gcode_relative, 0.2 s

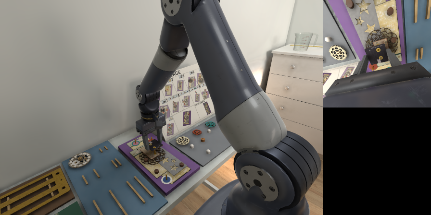R 490 -16 68, 0 0 -100, -1 100 0, 55. Base. Camera -15 310 537, 71 -54 -46, -63 -77 -7

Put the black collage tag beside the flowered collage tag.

G91 G1 X-0.3 Y-0.5 Z-9.9 A0.0 B0.0 C0.0 S45.7
